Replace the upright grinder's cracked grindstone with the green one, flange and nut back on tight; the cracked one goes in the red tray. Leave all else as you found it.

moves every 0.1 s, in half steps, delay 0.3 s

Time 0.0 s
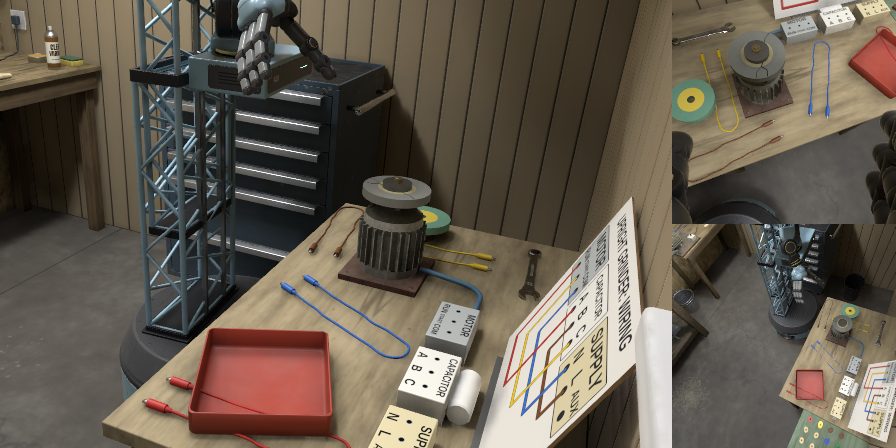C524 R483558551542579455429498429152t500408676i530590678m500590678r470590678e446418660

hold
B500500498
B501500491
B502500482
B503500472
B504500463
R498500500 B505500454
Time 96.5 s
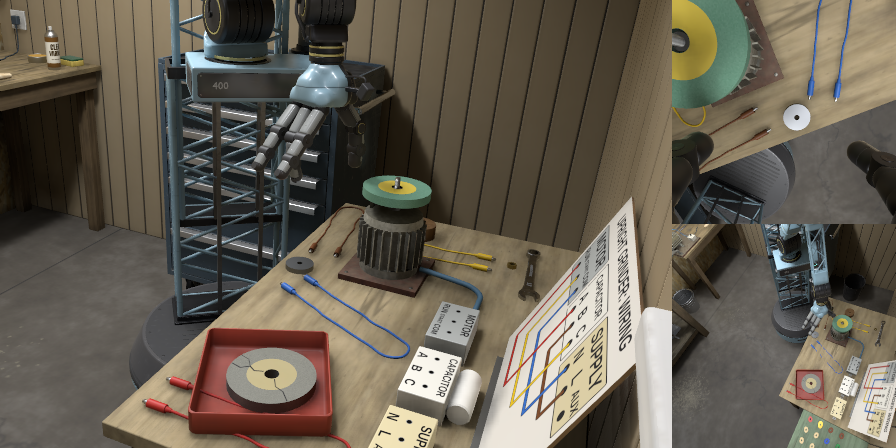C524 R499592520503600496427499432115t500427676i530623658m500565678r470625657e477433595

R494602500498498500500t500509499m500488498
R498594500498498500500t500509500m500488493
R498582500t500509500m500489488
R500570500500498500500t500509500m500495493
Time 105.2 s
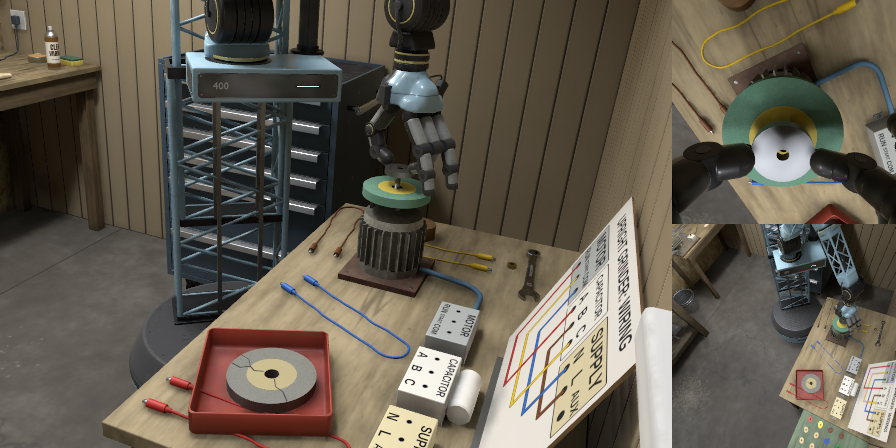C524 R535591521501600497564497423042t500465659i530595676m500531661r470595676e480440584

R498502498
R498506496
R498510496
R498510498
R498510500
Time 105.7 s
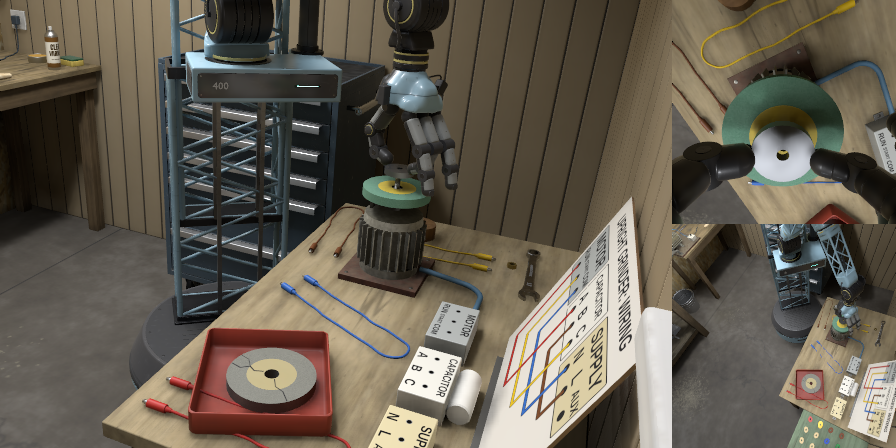C524 R535591521501600497564497423042t500465659i530595676m500531661r470595676e480440584

R498510500
R500512500
R500512500
R500510500
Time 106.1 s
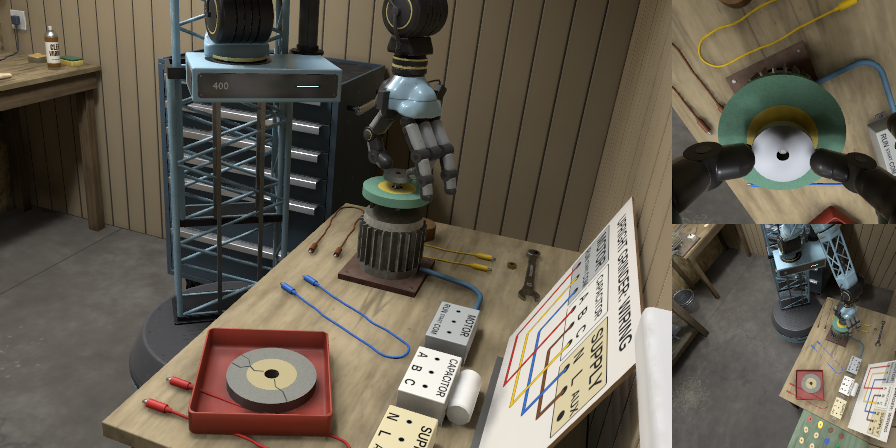C524 R535594521501600498564497423042t500465659i530595676m500531661r470595676e481441582

R500510500
R500510500
R500510500
R500506500
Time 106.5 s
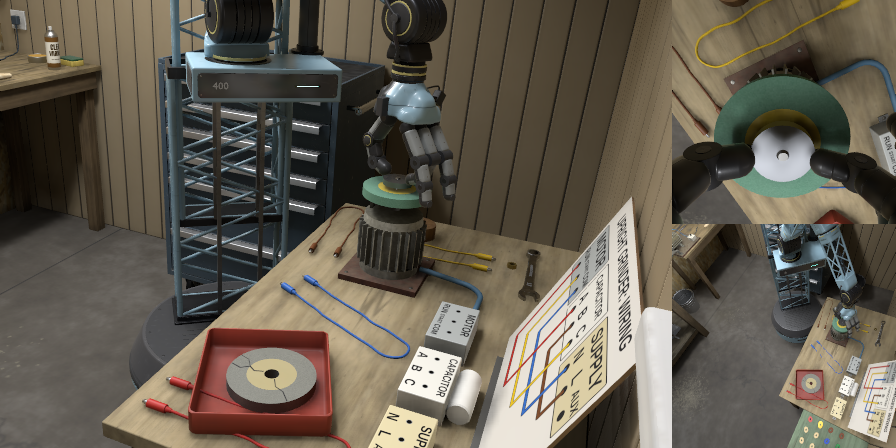C524 R535596521501600497564497423042t500465659i530595676m500531661r470595676e481442581

hold
R500504500
hold
hold
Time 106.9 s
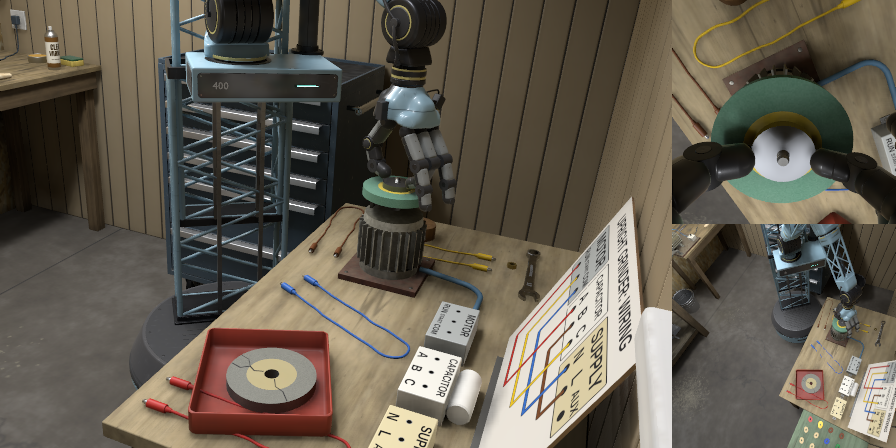C524 R535598521501600498564497423042t500465658i530595676m500531661r470595676e482443580

R500500500
hold
hold
hold
R500498500
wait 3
R500500500t500510496m500484493
R500502500t500504499m500493498
R498506500t500500501m500500501
Rt500499501m500501500
Rt500499502
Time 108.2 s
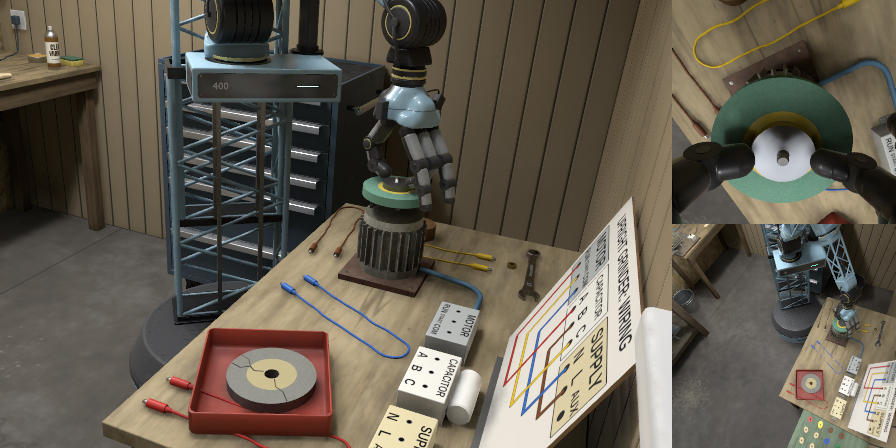C524 R535598521501600497564497423042t500465659i530595676m500531661r470595676e482443580

Rt500498503m500502500
Rt500497505m500504500
Rt500495507m500506502
hold
Rt500496504m500502502
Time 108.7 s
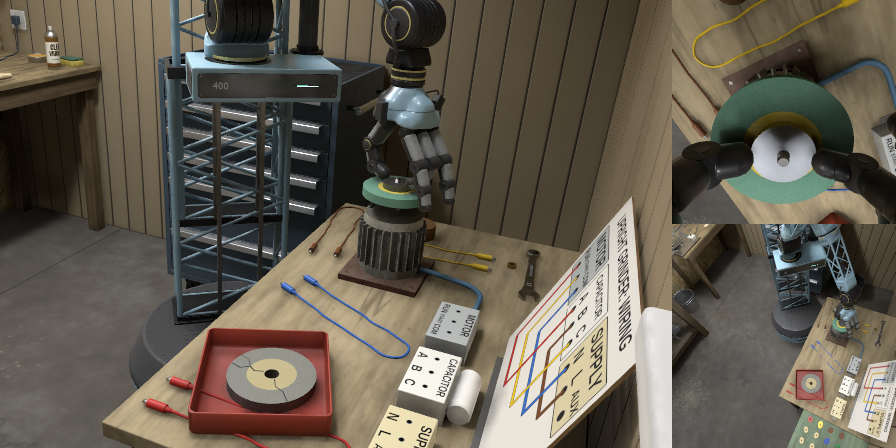C524 R534598521501600497564497423046t500463661i530595676m500533661r470595676e482443580

Rt500499500m500499500
R500506502t500497500m500499500
Rt500498498
hold
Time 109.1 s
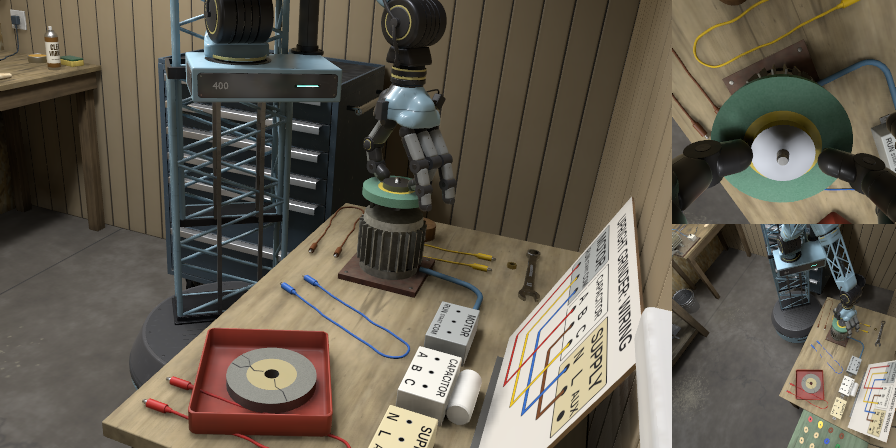C524 R535598520501600498564497423052t500462665i530595676m500537663r470595676e482443580

Rt500497499
hold
hold
hold
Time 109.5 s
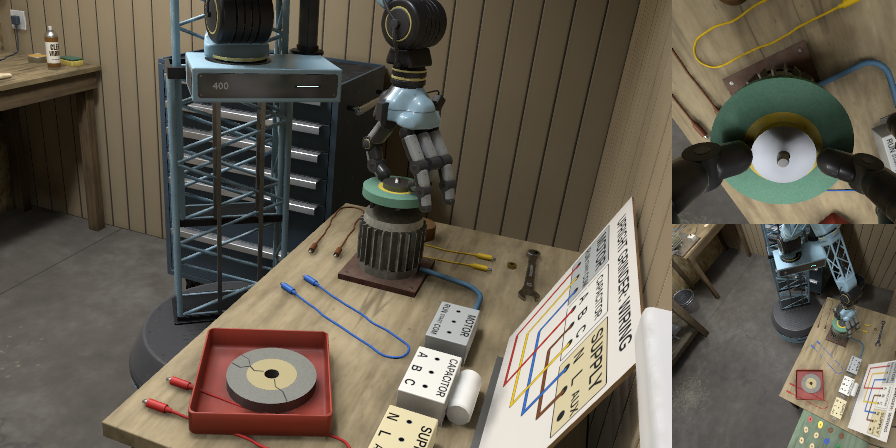C524 R535598521501600498564498423051t500462662i530595676m500537662r470595676e482443580

R500498500
R500482500
R502466500t500499501
R518462504500492500500t500500502i500513493m500502503r500513493
R540472508500482502500t500502500i500530481m500498498r500530480
R564486511500470502500t500506495m500494497
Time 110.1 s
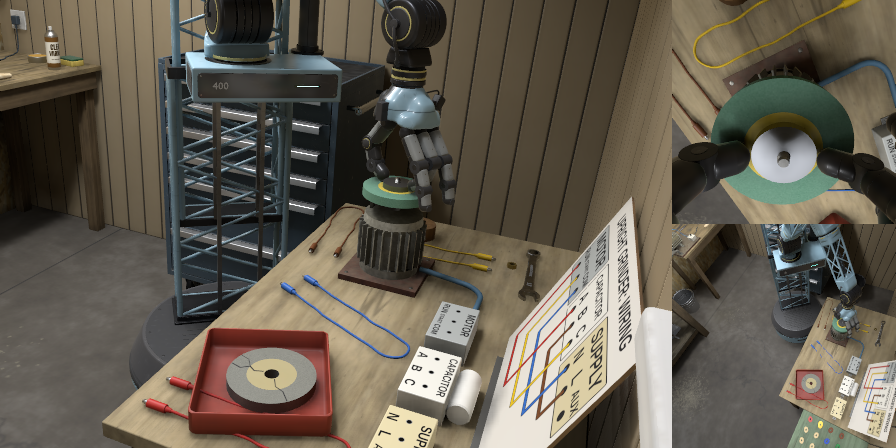C524 R535597521501600498564497423053t500460662i530595676m500537662r470595676e482442581

R578494515502464502500t500509495m500490497r500518487
R582496515502462500500t500511496m500489499
R582498515500462500500m500494499
R580498515500462500500m500494499
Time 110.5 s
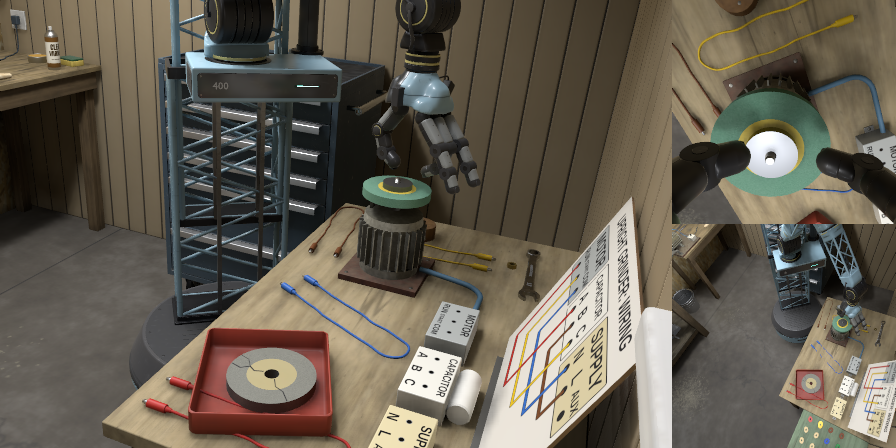C524 R542591522501600497572498431050t500462662i530619662m500535661r470618662e483441583

R582498517500462500500t500504500m500497500
R580500515500462500500t500504500i500499500m500497499r500499501
R578500515500460500500t500499500i500500499m500499500r500499500
R572504515500460502500t500501500i500501499
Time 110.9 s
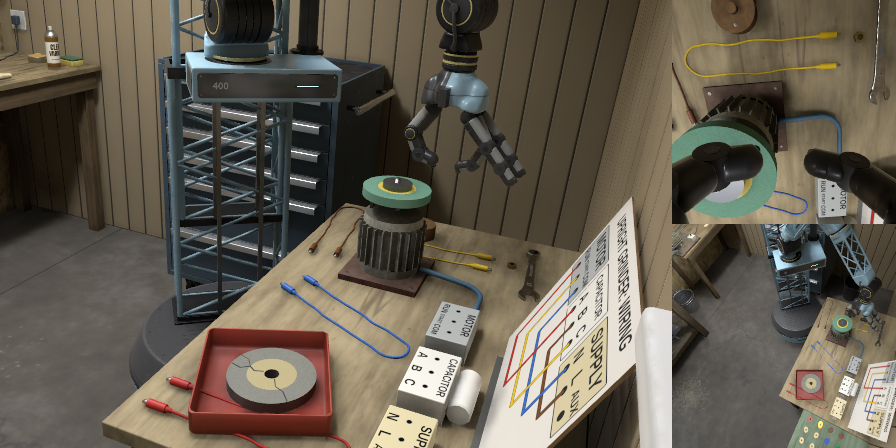C524 R558591525501600498588499453030t500472658i530624657m500526660r470625657e489446580

R568508513502462500500t500502499i500499501m500494498r500499501
R560514510502462500500t500501500i500501500m500500501r500503497
R554518510500462500500m500501501
R548522508500462500500r500504496
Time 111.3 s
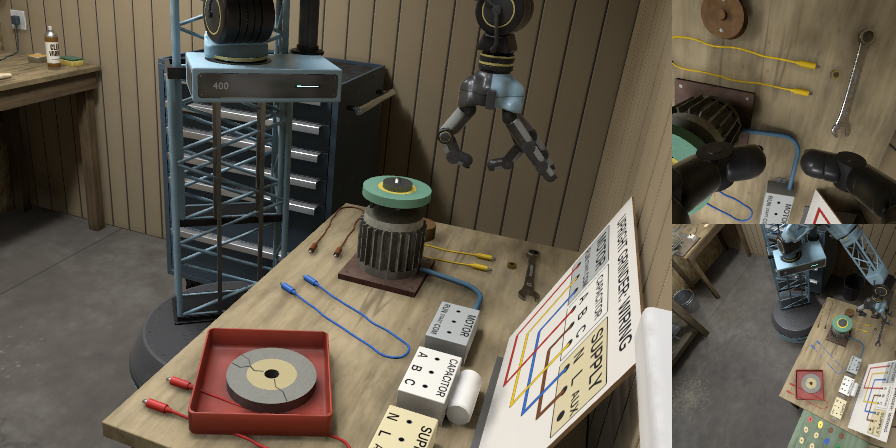C524 R574591528500600499598500479026t500473658i530624657m500523660r470621660e496451577

R546528508500462500500r500503497
R542536506500462500500
R542544508500462500500
R538550508500462500500r500503497
